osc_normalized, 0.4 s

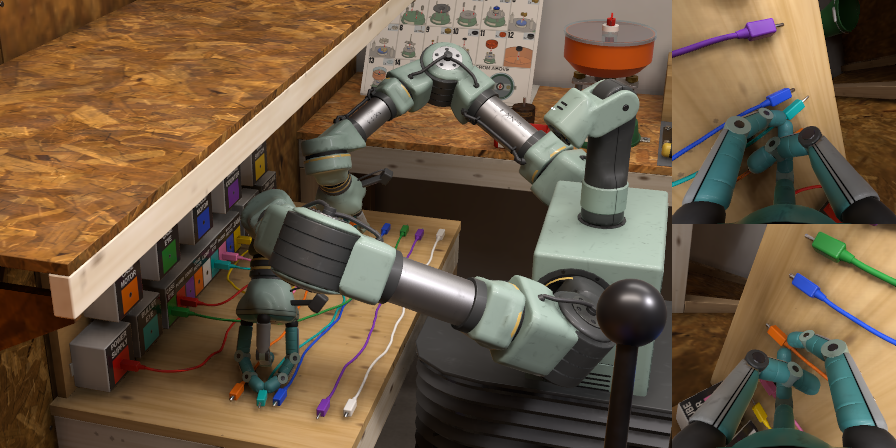R 492 -277 18, 1 -59 -81, 0 81 -59, 21, tips 0 28 102, 11 7 146, -12 7 146. L 453 271 15, -12 57 -81, -18 79 58, 12, tips 0 -28 100, 6 -3 144, -7 -2 144. Base. Camera -33 1433 846, 28 -86 -42, -95 -30 -1

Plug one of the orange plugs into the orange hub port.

[0.001, -0.003, -0.001, 0.000, 0.000, 0.000, 1.00, 0.000, 0.000, 0.000, -0.013, -0.009, -0.018, 0.017, -0.007, -0.011, 0.000, 0.000, 0.000, 0.000, 0.000, 0.000, 1.00, 0.000, 0.000, 0.000, 0.000, 0.000, 0.000, 0.000, 0.000, 0.000, 0.000, 0.000, 0.000]
